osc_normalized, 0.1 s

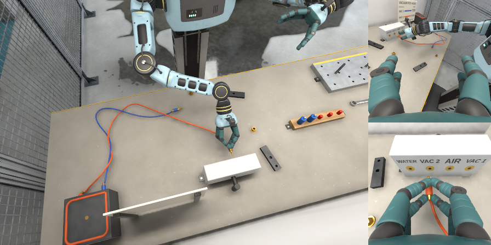R 651 -33 65, 76 -1 -65, -1 -100 0, 0, tips 19 -2 131, 19 7 132, -19 8 131, -19 -10 131. L 338 303 284, 24 -91 -35, -87 -36 34, 112, tips 19 66 131, 19 -66 131, -19 -66 131, -19 66 131. Base. Camera 885 -257 828, -44 8 -89, 24 97 -3

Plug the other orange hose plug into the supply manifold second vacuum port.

[0.030, -0.013, -0.003, 0.000, 0.000, 0.000, 1.00, 0.000, 0.000, 0.000, 0.000, 0.000, 0.000, 0.000, 0.000, 0.000, 0.000, 0.000, 0.000, 0.000, 0.000, 0.000, 0.000, 0.000, 0.000, -1.00, 0.000, 0.000, 0.000, 0.000, 0.000, 0.000, 0.000, 0.000, 0.000, 0.000, 0.000, 0.000, 0.000, 0.000, 0.000]
